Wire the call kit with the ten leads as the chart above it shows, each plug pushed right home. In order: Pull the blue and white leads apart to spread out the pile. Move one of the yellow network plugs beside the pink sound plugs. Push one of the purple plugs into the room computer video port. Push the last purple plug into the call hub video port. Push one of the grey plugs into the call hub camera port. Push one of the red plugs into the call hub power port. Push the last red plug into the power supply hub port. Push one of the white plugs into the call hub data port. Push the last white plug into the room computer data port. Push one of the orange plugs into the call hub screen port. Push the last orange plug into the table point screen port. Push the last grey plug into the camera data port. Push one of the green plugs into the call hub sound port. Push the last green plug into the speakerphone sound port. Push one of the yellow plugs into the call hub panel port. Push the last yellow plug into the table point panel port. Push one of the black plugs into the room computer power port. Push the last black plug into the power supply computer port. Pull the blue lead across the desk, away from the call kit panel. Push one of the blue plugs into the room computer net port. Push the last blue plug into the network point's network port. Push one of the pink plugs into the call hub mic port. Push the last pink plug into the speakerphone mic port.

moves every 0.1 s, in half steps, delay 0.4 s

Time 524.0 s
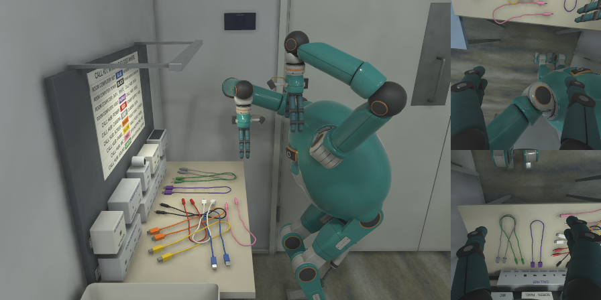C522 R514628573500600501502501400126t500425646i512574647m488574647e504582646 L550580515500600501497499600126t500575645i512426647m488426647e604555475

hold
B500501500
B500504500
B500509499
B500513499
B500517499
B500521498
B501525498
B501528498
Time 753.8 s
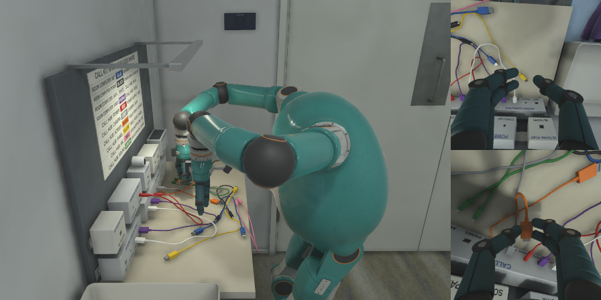C522 R454652554496600495546498411014t500485644i512517646m488516646e492582621 L480624457497600500500500400023t500520645i512480646m488481647e516561391

R456534522500514500500
R470534512e492512488
R486518504t500531482m500471486
hold
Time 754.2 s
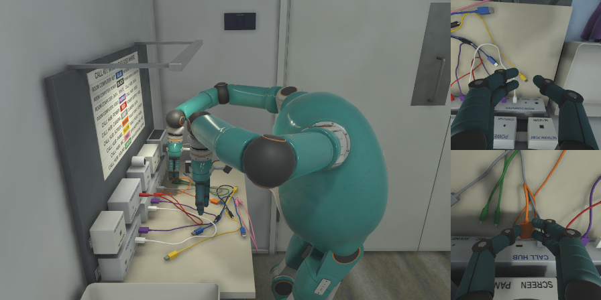C522 R444653562492600497507498400014t500485644i512517646m488516646e493583622 L480624457497600500500500400023t500520645i512480646m488481647e516561391

R502500500
hold
hold
hold
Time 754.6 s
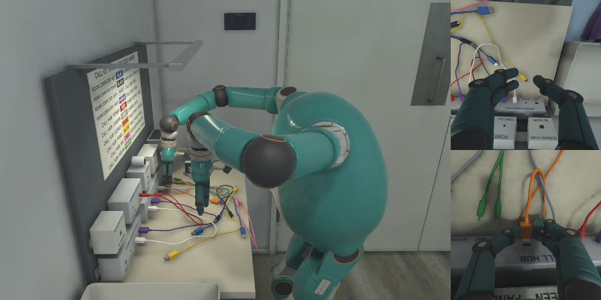C522 R438658564493600497503497400014t500485644i512517646m488516646e492586620 L480624457497600500500500400023t500520645i512480646m488481647e516561391

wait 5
R492500500500498500500
R486500500
R482500498
R482500498
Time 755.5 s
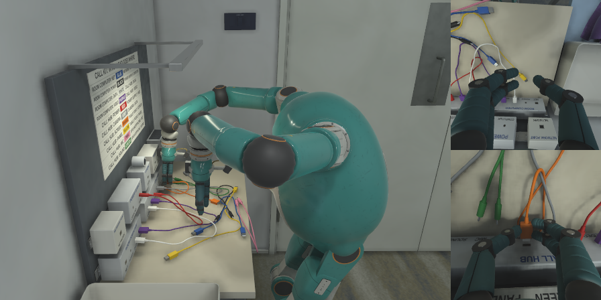C522 R439658564492600497503497400014t500485644i512517646m488516646e492585620 L480624457497600500500500400023t500520645i512480646m488481647e516561391

R482498500
R480498500
R476498500
R472498500
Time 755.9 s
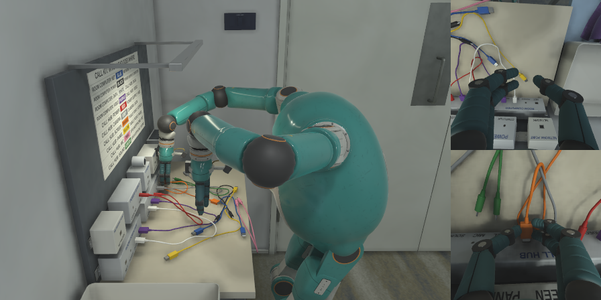C522 R436658564493600497504497400014t500485644i512517646m488516646e491586619 L480624457497600500500500400023t500520645i512480646m488481647e516561391

hold
R482498500t500532480m500472486
hold
hold
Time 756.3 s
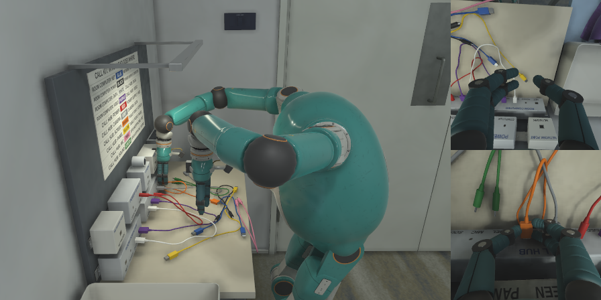C522 R433658564493600497504498400014t500485644i512517646m488516646e490586617 L480624457497600500500500400023t500520645i512480646m488481647e516561391

R492500500
R502500500
R502500500
hold
hold
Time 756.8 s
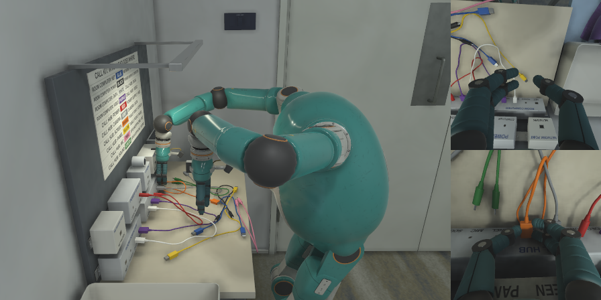C522 R433658564494600497504498400014t500485644i512517646m488516646e490587616 L480624457497600500500500400023t500520645i512480646m488481647e516561391

R500500498t500525487i500479492m500479491
Rt500509497i500493498m500492498
Rt500499500i500501500m500501500
Rt500498500i500502500m500502500
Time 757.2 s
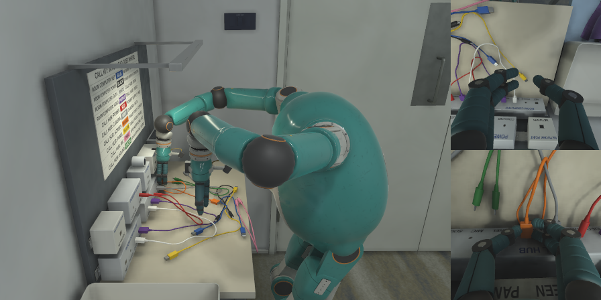C522 R433658564493600497504498400014t500485644i512517646m488516646e490586617 L480624457497600500500500400023t500520645i512480646m488481647e516561391

Rt500498500i500503500m500503500
Rt500498500i500503500m500503500
Ri500502500
Rt500499499i500500499
Rt500499500i500499500m500501500
Rt500498500i500500501
